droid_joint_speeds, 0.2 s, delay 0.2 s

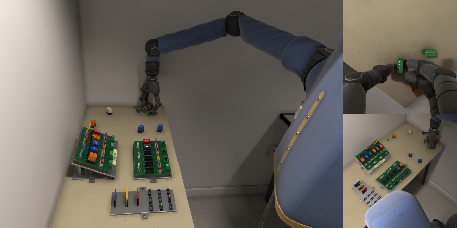R joints 102 52 -121 83 -69 9 143, 823 -531 40, 1 0 -100, 93 -38 1, 24, tips 0 -24 176, 15 22 178, -15 22 178. Torso joints 705. Base. Camera 312 746 748, 25 -84 -47, -94 -32 7

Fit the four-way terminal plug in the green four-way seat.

[0.00, 0.01, 0.00, 0.01, 0.00, -0.01, 0.01, 0.85, 0.000, 0.000, 0.000, 0.000, 0.000, 0.000, 0.000, 0.000, 0.000, 0.000, 0.000, 0.000, 0.00]
